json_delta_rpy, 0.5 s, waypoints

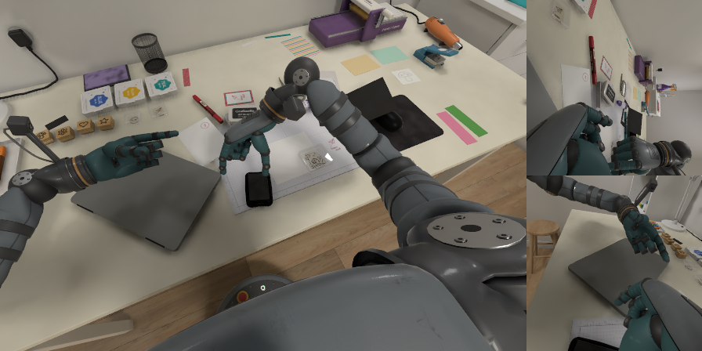R 368 -84 81, -38 19 -91, 42 91 2, 54, tips 15 0 124, 15 94 126, 7 44 74, -10 40 66, -22 40 58. L 451 58 154, -34 -91 24, -72 42 55, 70, tips 15 12 123, 16 -102 125, 6 -44 74, -10 -40 66, -22 -39 59. Camera 116 -25 498, 46 -19 -87, -38 -92 0

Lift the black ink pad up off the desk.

{"right": {"position": {"x": -4.2, "y": -29.8, "z": -27.4}, "rotation": {"roll": -2.1, "pitch": -2.2, "yaw": 6.5}, "thumb": {"thumb_x": 0.0, "thumb_y": -0.4, "thumb_z": 0.5}, "index": {"index_x": 0.0, "index_y": -0.7, "index_z": -1.1}, "middle": {"middle_x": 0.0, "middle_y": 0.0, "middle_z": 0.1}, "ring": {"ring_x": 0.0, "ring_y": 0.0, "ring_z": 0.1}, "little": {"little_x": 1.0, "little_y": -1.0, "little_z": 1.4}}, "left": {"position": {"x": 0.1, "y": -0.2, "z": 0.0}, "thumb": {"thumb_x": 0.0, "thumb_y": 0.4, "thumb_z": -0.2}, "index": {"index_x": 0.0, "index_y": -3.8, "index_z": -1.5}, "middle": {"middle_x": 0.0, "middle_y": 0.1, "middle_z": -0.5}, "ring": {"ring_x": 0.0, "ring_y": -0.1, "ring_z": 0.0}, "little": {"little_x": 0.2, "little_y": 0.0, "little_z": 0.0}}}
